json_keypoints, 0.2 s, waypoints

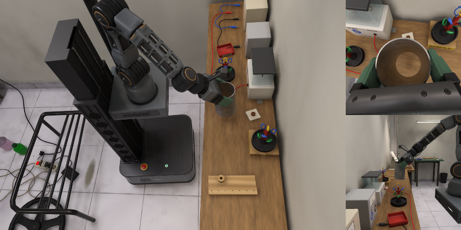R 440 -175 190, 73 10 -67, 20 -98 7, 84. Base. Camera 376 -771 1028, -13 52 -84, 99 1 -15
{"arm": {"points": [352.5, -187.2, 271.2, 430.2, -124.2, 186.9, 450.8, -225.8, 194.0]}, "base": [0.0, 0.0, 0.000]}

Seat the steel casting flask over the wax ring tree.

{"arm": {"points": [362.2, -138.6, 297.7, 435.6, -74.5, 214.6, 461.2, -160.6, 219.4]}}
